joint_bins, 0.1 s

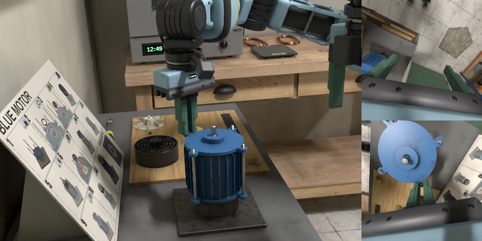R joints 139 15 -104 63 110 -91 114, 617 -112 164, 0 0 -100, 93 37 0, 9. L joints 142 36 -82 107 115 -105 76, 431 144 251, 0 0 -100, 0 100 0, 110. Torso joints 380. Base. Camera 837 624 479, -25 -90 -36, -95 29 -6

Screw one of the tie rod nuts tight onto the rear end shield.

128 128 127 128 128 128 145 1 128 128 128 128 128 128 128 255 128 128 128 128
